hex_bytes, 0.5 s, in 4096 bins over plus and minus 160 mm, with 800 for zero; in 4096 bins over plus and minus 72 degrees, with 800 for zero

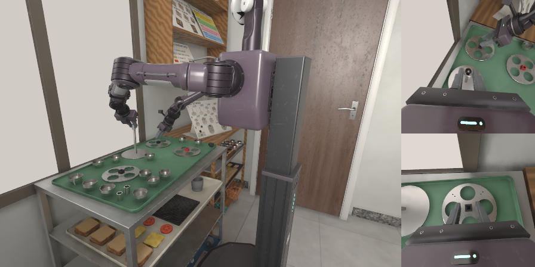R -281 395 1347, -55 80 24, 40 0 92, 35. L -386 277 1155, 11 73 68, 99 0 -15, 21. Base. Camera 464, 0 27 96, 100 -1 0

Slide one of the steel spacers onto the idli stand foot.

7E57FF827800800800AF84F5801B53800800800E20800800800
